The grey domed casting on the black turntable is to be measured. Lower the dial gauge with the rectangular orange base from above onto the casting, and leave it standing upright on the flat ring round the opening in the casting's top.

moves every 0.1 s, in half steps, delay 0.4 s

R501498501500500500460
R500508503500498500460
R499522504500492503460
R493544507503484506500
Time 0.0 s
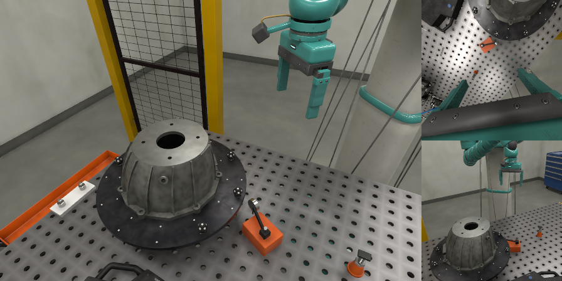C539 R539573362500600500475500597110e555515413

R487562510503476508460
R487574510504468510460
R489574509506464511460
R492570506506462511460
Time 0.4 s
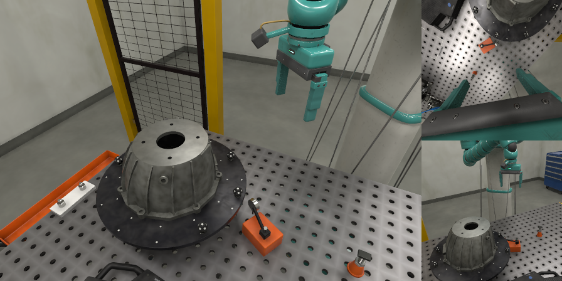C539 R538576362499600500471499596093e555517414

R492564506504462513460
R490560501503462514465e509554508
R492558503504464513500e509554508
R494556500503464511500
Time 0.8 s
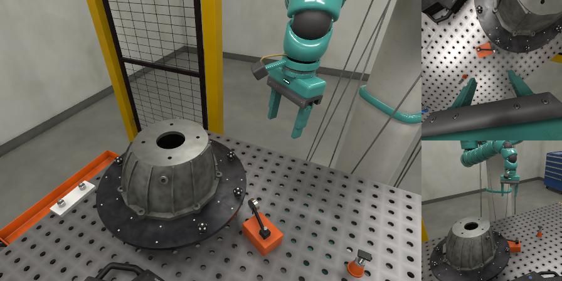C539 R535591364491600503450493586066e555527414

R493554499503462511500e509548506
R496554499506462511500
R496556499506464511500
R496554496504464513500
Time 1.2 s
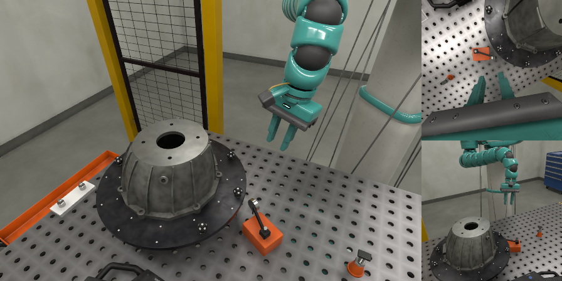C539 R533604364482598503430485570020e557536416

R497552494504462513500
R497552492504462513500
R499554490501462513500
R499556490503462511500e509544506
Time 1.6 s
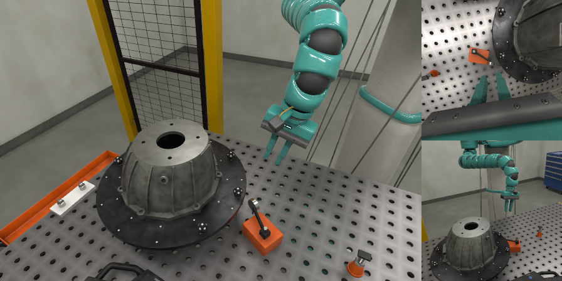C539 R532616364474597501415476548020e560543416

R500558489504462513500
R501562484504462513500
R501562484504464513500
R503568483503466511500
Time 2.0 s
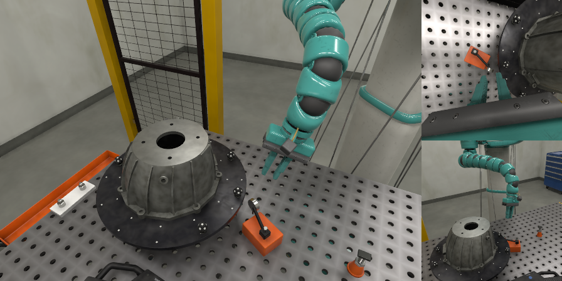C539 R531628362466594496408468522020e563547416

R504568479501468510500
R507560484503474508500
R507542487501482507500
R504522493
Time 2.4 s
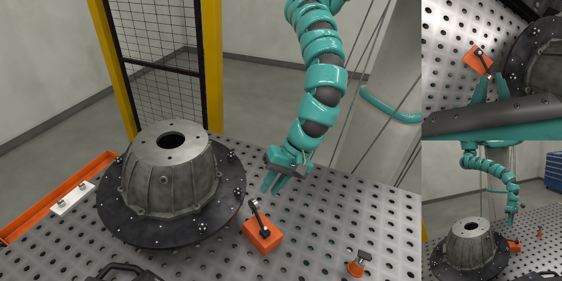C539 R531642359460591490409460496020e566556414

hold
hold
R501498501
hold
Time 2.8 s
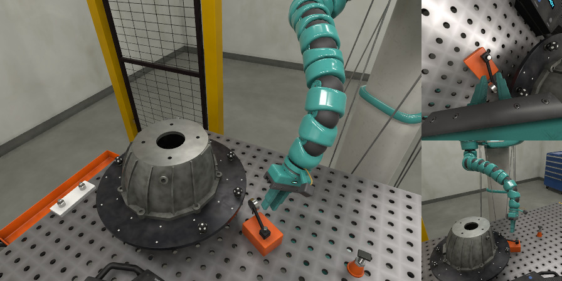C539 R531653355458589485413455480020e568564411

hold
R504498501
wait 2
R501500501
R500508500
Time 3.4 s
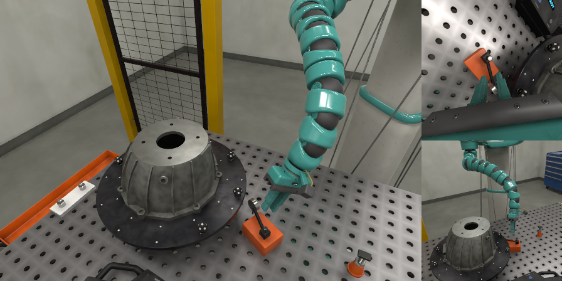C539 R531654355457589484413455481020e568564410

R496520499500498500500
R492536497
R489544497
R489546494
R483538494
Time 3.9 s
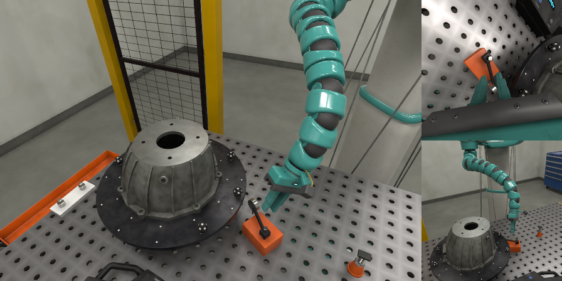C539 R531654355457589484413455481020e568565410

R487536496
R489526494
R493520496
R494516500
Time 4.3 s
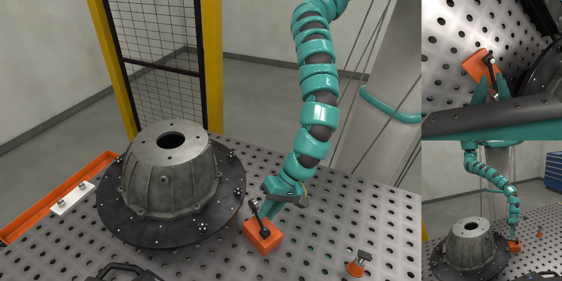C539 R529662354458589484413455480020e567574409

hold
R497498500
hold
R500498500499500501480
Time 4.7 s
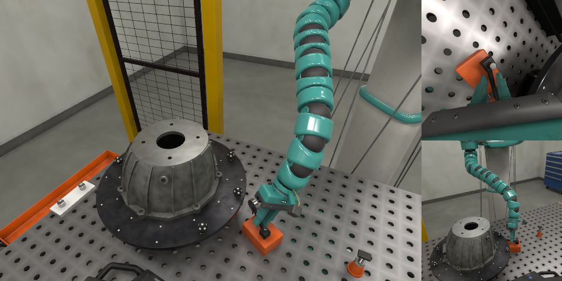C539 R526669353458589484413455480020e566583409

hold
hold
hold
hold
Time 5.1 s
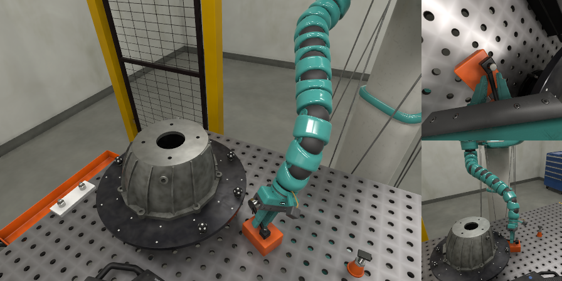C539 R525670353458589484413455480020e566584409

hold
R506492500
R508486497
R518482487
R527474479
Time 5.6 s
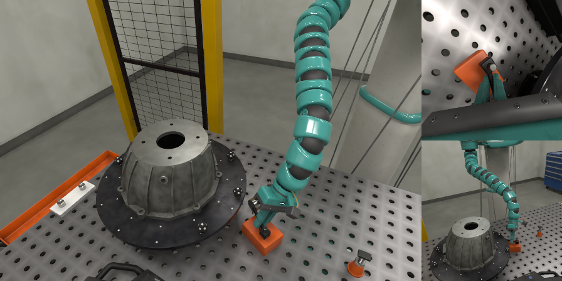C539 R525670353457589484413455480010e567584410

R527458479
R518432490
R507416499
R501408501
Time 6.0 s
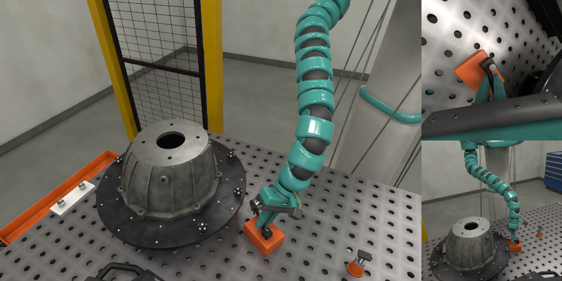C539 R527669351458589484413455480010e568584409

R500408503
R499404501
R499404504
R497402506
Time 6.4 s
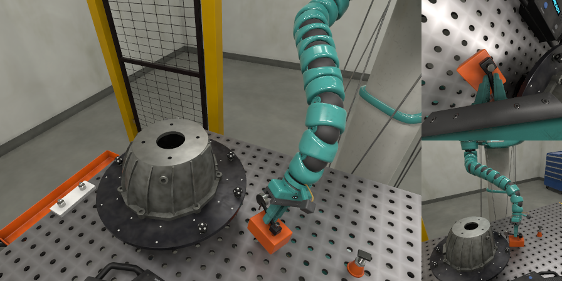C539 R531657349457589484413455480010e569575408

R493406510
R487406510
R485408516e479478533
R480406517
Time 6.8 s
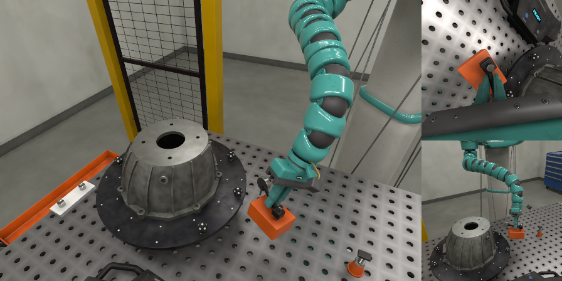C539 R530639349458589484413455480010e568561410

R475410523
R472414526
R470414527
R465414530
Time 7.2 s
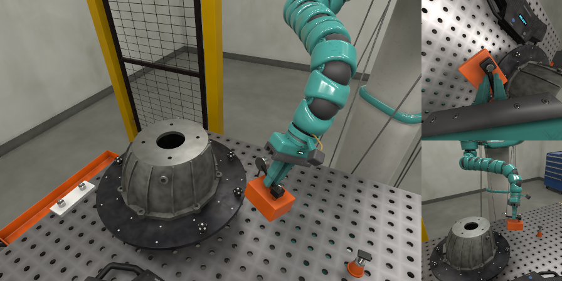C539 R528621351458589484413455480010e565552414

R462418533
R461420534
R458424537
R452428540
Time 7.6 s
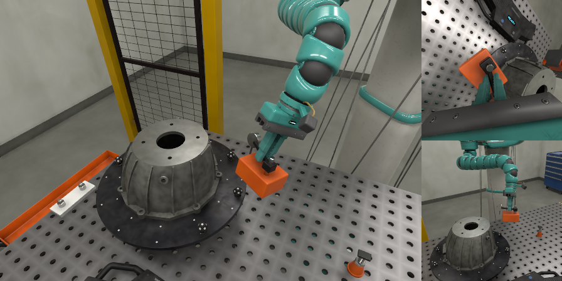C539 R522605356458589484413455480010e561545420

R449432543
R445440547
R442450550
R439458553
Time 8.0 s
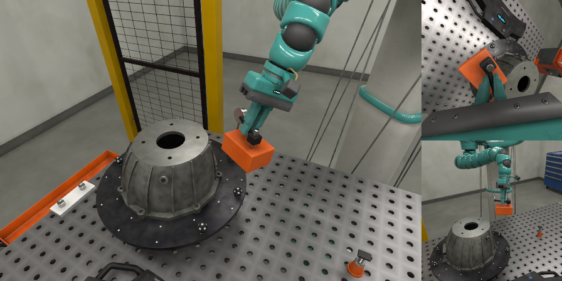C539 R513591363458589484413455480010e555539426

R437466555
R435476557
R434486558
R437492558
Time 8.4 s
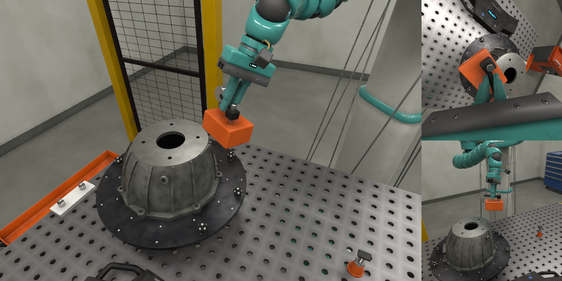C539 R502581372458589484413455480010e548534433

R439502555
R445514550
R461528537
R480534523
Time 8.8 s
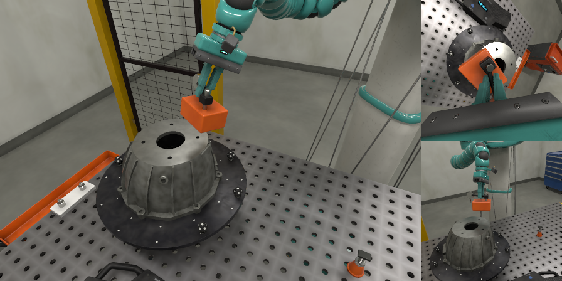C539 R487578383458589483413455480010e539533441

R496528507
R504516501
R508502497
Re507534482
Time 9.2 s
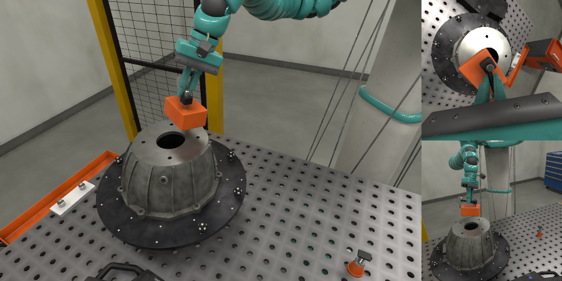C539 R476584393458589484413455480010e532537449

hold
hold
hold
R504498501503500489500
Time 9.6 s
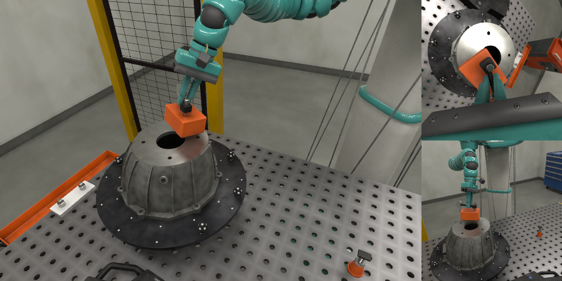C539 R476589393458589484413455480010e532540450

R507508504508500477500
R507510501508498475500
R510508501507498479500
R508502500504500487500
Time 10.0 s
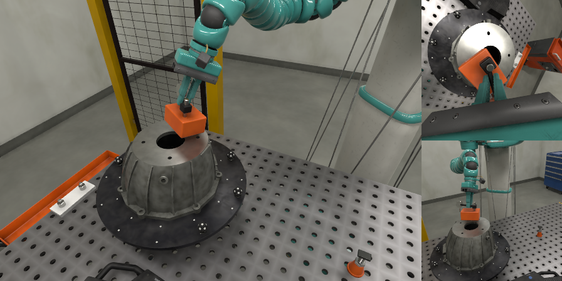C539 R476589393458590484413456480010e533544448

R507498501
R506498500500500500500
R504498501
hold
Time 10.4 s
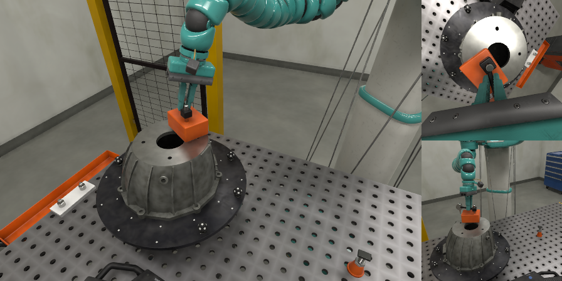C539 R476594394475596490406473477010e526541444

R504496499
hold
hold
R504504499500500500514
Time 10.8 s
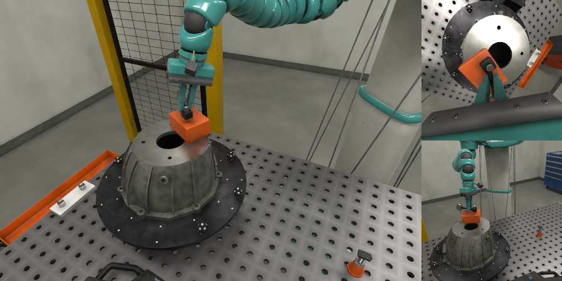C539 R476594394476597490406474477010e525541443

R504504499500500500511
hold
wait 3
R504492501
R506482503
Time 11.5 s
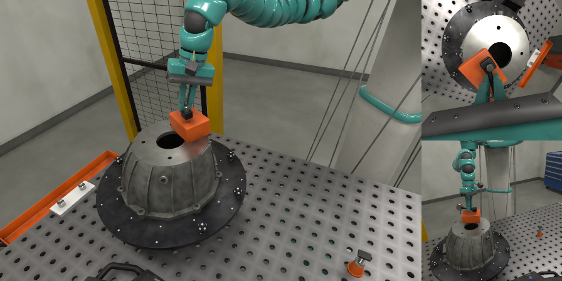C539 R476594394476596489406474477010e525541443

R510468504
R516452504
R520434506503500500540
R521418507503500500540
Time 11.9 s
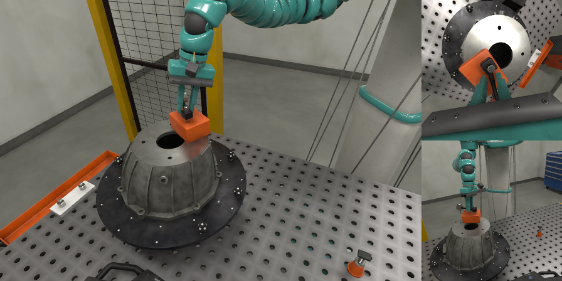C539 R477595394476597490406474477021e526541443

R521406504501500499540e503416508
R520400506501500499540e503408508
R517402508500500500540
R517418506500500500540
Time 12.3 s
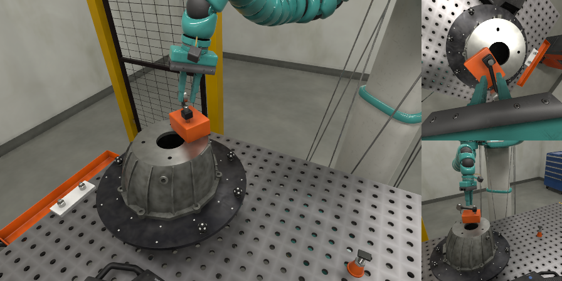C539 R479585395476596490406474477021e527536444

R513436501501500499540
R508458500501500499526
R506476500
R506490500
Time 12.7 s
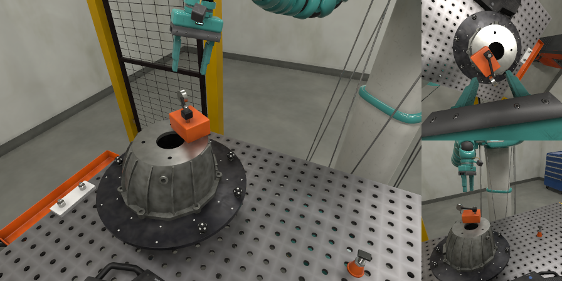C539 R482565396475596490406474477062e528521445

R503496500
hold
hold
hold
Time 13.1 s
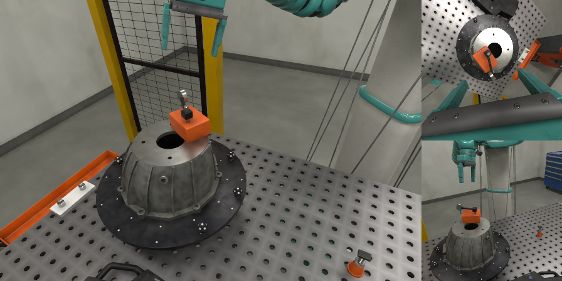C539 R483556397476596490406474477110e529512445

hold
hold
hold
hold
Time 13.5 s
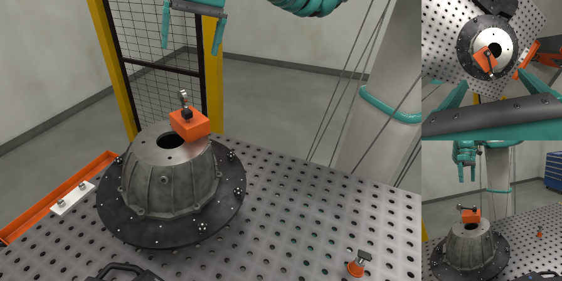C539 R483555397476597490406474477110e529512445

hold
hold
hold
hold
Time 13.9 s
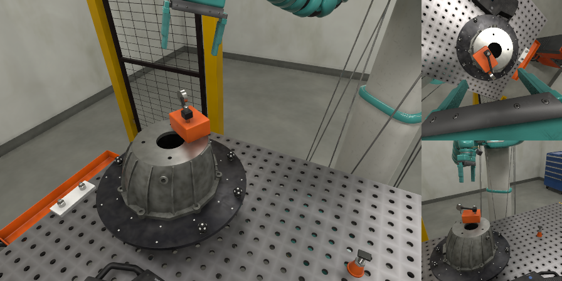C539 R483555397476597490406474477110e529512445

hold
hold
hold
hold
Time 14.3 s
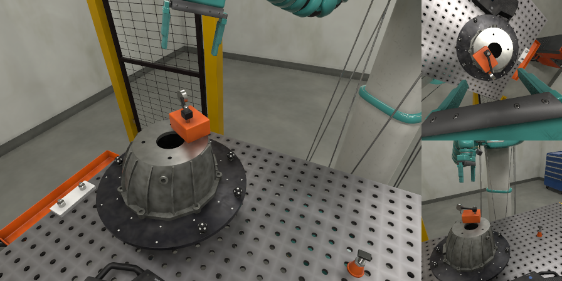C539 R483555397476597490406474477110e529512445

done
